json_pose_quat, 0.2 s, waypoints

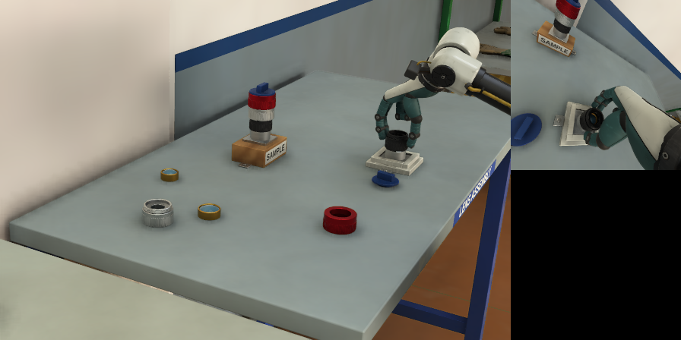R 484 -413 60, -1 0 -100, 92 -40 -1, 50, tips 15 14 124, 24 79 125, 6 79 126, -10 41 64, -22 39 58. Base. Camera 88 1105 575, 39 -84 -36, -90 -44 4
{"arm": {"position": [0.484, -0.413, 0.060], "rotation": [0.001, -0.838, -0.546, 0.004], "gripper": 0.050, "thumb": [0.015, 0.014, 0.124], "index": [0.024, 0.079, 0.125], "middle": [0.006, 0.079, 0.126], "ring": [-0.010, 0.041, 0.064], "little": [-0.022, 0.039, 0.058]}, "base": [0.000, 0.000, 0.000]}

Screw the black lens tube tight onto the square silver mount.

{"arm": {"rotation": [0.003, -0.694, -0.720, 0.001], "index": [0.024, 0.080, 0.125], "ring": [-0.010, 0.041, 0.066], "little": [-0.022, 0.039, 0.059]}}
